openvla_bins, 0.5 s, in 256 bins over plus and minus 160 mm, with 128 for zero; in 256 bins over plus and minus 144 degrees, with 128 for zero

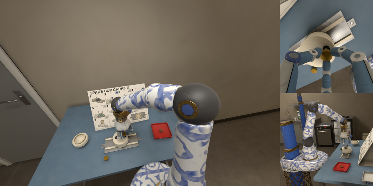R -98 253 620, 0 79 61, 60 49 -63, 20, tips 0 -18 146, 16 9 146, -15 9 146. Base. Camera 678, 0 -80 -60

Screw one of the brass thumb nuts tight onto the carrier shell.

128 131 131 128 128 128 9 128 128 128 128 128 128 128 128 128 128 128 128
